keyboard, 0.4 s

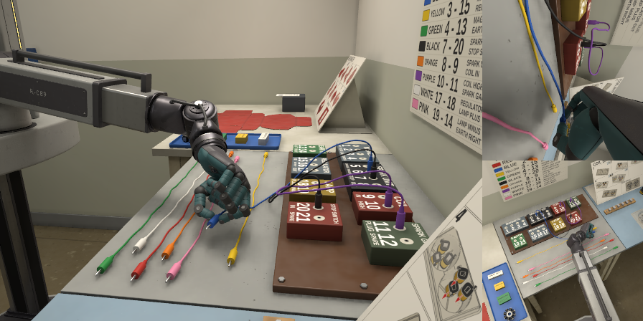R -52 273 529, -36 58 -73, 90 1 -44, 0, tips 17 37 103, 19 60 104, 7 33 75, -8 29 69, -17 31 61. Base. Camera 314, -1 30 95, 100 2 0

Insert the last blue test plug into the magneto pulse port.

> d30 r24 w77 i12 q1 l4 index 1 -1 -1 middle 0 0 -2 ring 0 0 -2 little 0 0 -1
